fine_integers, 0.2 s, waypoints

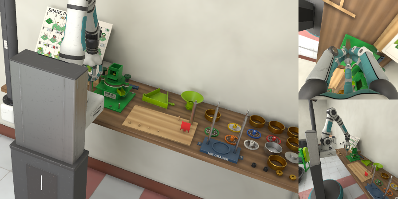R 426 89 141, 1 -1 -100, 86 -51 2, 14, tips 0 -15 147, 14 -5 147, 9 12 146, -9 13 147, -15 -5 146. Base. Camera -1106 -655 1119, 82 22 -53, 34 -93 13
42566,8942,14091,27169,15403,59,1426,0,-1471,14655,1406,-453,14654,895,1229,14630,-883,1271,14685,-1464,-463,14622,0,0,0

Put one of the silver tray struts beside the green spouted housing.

42556,8963,12853,27154,15397,73,23,0,-190,13918,-394,120,13532,-186,-267,13585,384,-253,13486,140,107,13622,-15,-17,-4
